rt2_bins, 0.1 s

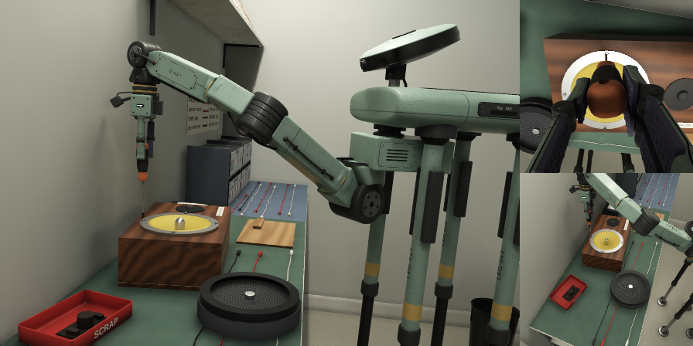R 795 -64 321, 0 0 -100, -8 -100 0, 31. Base. Camera 615 1114 462, -11 -98 -15, -99 10 7

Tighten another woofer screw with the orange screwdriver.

0 128 129 128 128 128 172 255 128 128 128
